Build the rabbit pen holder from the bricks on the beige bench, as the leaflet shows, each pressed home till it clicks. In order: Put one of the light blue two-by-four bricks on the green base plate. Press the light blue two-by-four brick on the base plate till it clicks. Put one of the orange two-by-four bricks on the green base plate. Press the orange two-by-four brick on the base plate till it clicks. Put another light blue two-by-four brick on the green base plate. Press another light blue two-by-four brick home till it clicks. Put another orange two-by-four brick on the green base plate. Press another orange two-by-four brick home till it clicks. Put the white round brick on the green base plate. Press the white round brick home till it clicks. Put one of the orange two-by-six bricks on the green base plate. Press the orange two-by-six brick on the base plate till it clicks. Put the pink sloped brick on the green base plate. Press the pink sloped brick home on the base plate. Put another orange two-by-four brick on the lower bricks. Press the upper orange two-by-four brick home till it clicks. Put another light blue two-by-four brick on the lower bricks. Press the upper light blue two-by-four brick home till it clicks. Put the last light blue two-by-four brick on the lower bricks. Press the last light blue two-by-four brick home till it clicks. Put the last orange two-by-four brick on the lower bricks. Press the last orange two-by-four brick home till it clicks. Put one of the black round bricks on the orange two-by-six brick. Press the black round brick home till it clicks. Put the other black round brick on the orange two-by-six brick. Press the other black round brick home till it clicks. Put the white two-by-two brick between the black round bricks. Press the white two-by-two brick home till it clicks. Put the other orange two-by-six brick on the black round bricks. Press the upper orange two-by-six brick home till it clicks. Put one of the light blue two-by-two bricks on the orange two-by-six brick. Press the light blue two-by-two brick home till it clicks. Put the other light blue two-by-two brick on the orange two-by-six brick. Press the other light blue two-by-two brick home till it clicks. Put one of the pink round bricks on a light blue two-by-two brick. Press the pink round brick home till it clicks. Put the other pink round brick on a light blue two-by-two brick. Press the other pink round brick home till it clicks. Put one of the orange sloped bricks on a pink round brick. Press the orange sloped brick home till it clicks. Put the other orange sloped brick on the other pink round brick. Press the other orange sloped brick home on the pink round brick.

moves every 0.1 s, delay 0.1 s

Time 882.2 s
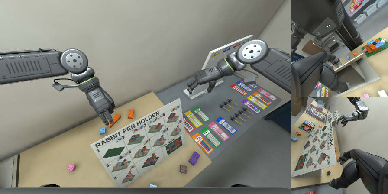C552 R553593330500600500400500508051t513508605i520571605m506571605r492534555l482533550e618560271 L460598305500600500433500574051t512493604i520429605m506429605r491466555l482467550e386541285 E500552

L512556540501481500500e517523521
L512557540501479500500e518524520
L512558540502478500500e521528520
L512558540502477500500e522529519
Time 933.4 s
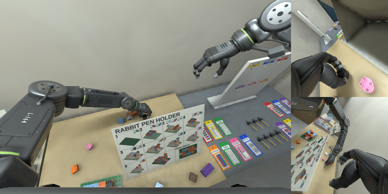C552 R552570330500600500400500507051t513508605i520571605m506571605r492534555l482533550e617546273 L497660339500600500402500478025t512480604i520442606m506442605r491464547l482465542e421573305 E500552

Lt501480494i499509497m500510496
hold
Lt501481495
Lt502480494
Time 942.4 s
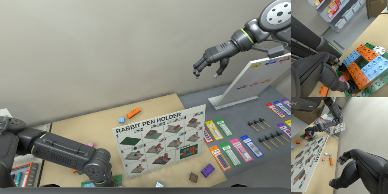C552 R552570330500600500400500507051t513508605i520571605m506571605r492534555l482533550e617546273 L458658247499600508484492598051t512492605i520429606m505428606r492466554l482468549e392584280 E500552

L500510499r500501501
L499511499
L499512500m501500500
L499510500m501499500
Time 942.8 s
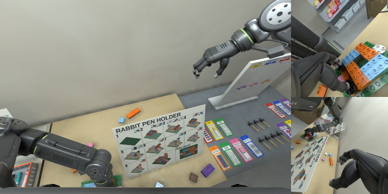C552 R552570330500600500400500507051t513508605i520571605m506571605r492534555l482533550e617546273 L458661247499600508484492598050t512492605i520430605m505430605r492466555l482467550e392585281 E500552

L499510501
L499509501i499497500m500497502
Li499496500m500496502
hold
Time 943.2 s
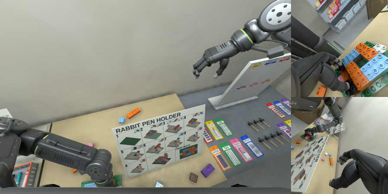C552 R552570330500600500400500507051t513508605i520571605m506571605r492534555l482533550e617546273 L458661247499600506484494598048t512492605i520431605m505431604r492466556l482467550e392585281 E500552

Li499495501m501495503
L499508501
L499505501i499494501m501494503
L499503501
L499500501i499494500
L499498501m501494502
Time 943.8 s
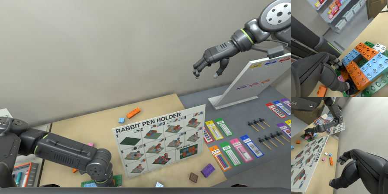C552 R552570330500600500400500507051t513508605i520571605m506571605r492534555l482533550e617546273 L458661247499600506484494598050t512493605i520430606m505430605r492466556l482467550e392585280 E500552

L499496500
L499493499i499497499m500496501
L499488499i500499499
L499483501501499500500i501503500m500501499
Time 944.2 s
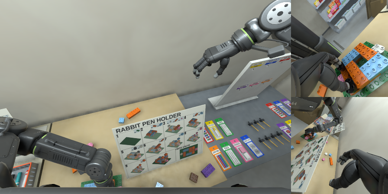C552 R552570330500600500400500507051t513508605i520571605m506571605r492534555l482533550e617546273 L458659248499600508484492598055t512492605i519425605m506425607r492466556l482467550e392584280 E500552

L494478510500493500500m500504499
L487477522499486500500m500504499
L480482539499477500500i500502500
L476490552499470499500i500501500
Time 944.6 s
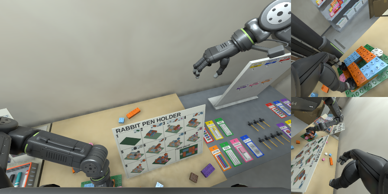C552 R552570330500600500400500507051t513508605i520571605m506571605r492534555l482533550e617546273 L456653250498600508477492597052t512493605i520428605m506428606r492466556l482467550e387579279 E500552

L476498562499464499500
L479502567498461499500
L485505570498459499500
L492505570499458498500e497493498
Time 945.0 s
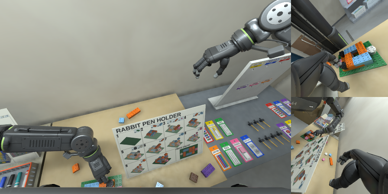C552 R552570330500600500400500507051t513508605i520571605m506571605r492534555l482533550e617546273 L450651269496600505444494582051t512493605i520429605m506429606r492466556l482467550e379570270 E500552

L499505570500457498500e503498506
L505505569500457498500e507501512
L513505568500457498500
L520506567500458498500
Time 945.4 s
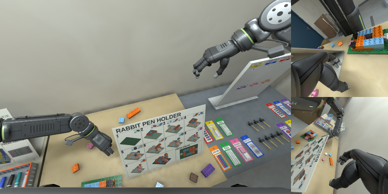C552 R552570330500600500400500507051t513508605i520571605m506571605r492534555l482533550e617546273 L448653292497600501412497547051t512493605i520429605m506429606r492467556l482467550e379568271 E500552

L528506565500459498500
L533508562501460498500
L537512556501463498500
L537516549502467498500e531513532
